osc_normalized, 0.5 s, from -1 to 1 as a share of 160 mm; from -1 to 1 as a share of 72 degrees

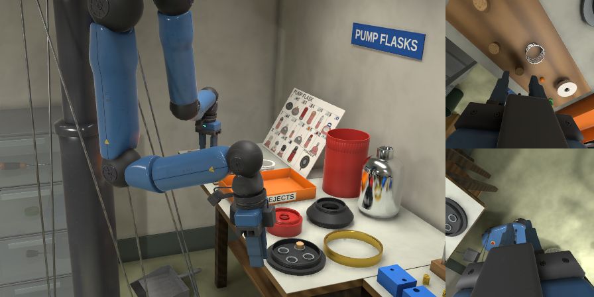R 411 -304 165, 17 -3 -98, -15 -99 0, 24. L 95 636 62, 0 0 -100, 92 -39 0, 42. Base. Camera 499 -1236 735, -17 93 -33, 98 19 2

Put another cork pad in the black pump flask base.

[0.000, 0.000, 0.000, 0.000, 0.000, 0.000, 0.50, 0.001, 0.002, -0.241, 0.000, 0.000, 0.000, 0.11, 0.000, 0.000, 0.000]
